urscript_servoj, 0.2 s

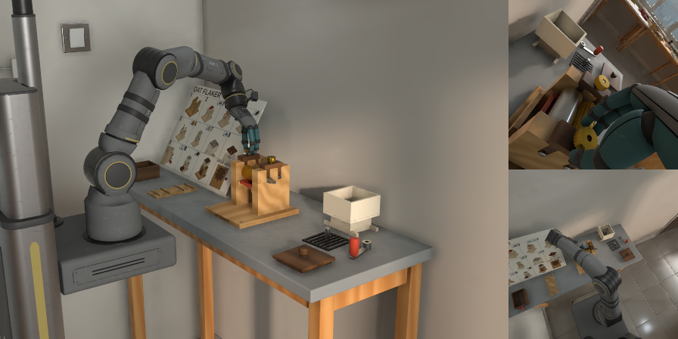R joints 3 24 27 85 -41 96 127, 472 29 164, 0 1 -100, -15 -99 -1, 26, tips 13 20 105, 21 58 106, 4 58 105. Torso joints 459. Base. Camera -492 -1412 610, 54 79 -28, 83 -56 -1
servoj([0.0539, 0.4175, 0.4765, 1.4825, -0.7140, 1.6705, 2.2154])
rq_move(174)
set_thumb([0.013, 0.020, 0.105])
set_index([0.021, 0.058, 0.106])
set_middle([0.004, 0.058, 0.105])
set_torso([0.459])
set_base([0.000, 0.000, 0.0000])

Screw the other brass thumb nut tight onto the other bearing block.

servoj([0.1552, 0.1779, 0.5279, 1.7836, -0.7708, 1.2739, 1.7845])
rq_move(159)
set_thumb([0.013, 0.018, 0.105])
set_index([0.020, 0.061, 0.106])
set_middle([0.005, 0.060, 0.105])
